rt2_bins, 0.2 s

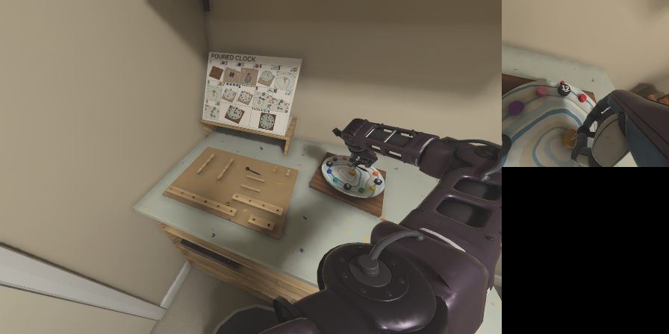R 284 -646 86, 0 0 -100, -31 -95 0, 4, tips 15 27 90, 15 50 91, 5 38 53, -9 35 47, -18 35 42. Base. Head -34 44. Camera 118 -50 531, 60 -40 -69, -56 -83 0

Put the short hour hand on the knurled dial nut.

0 127 127 128 129 127 125 255 128 128 128 128 128 128 128 128 128 128 128 128 128 128 128 128 128 128 128 128
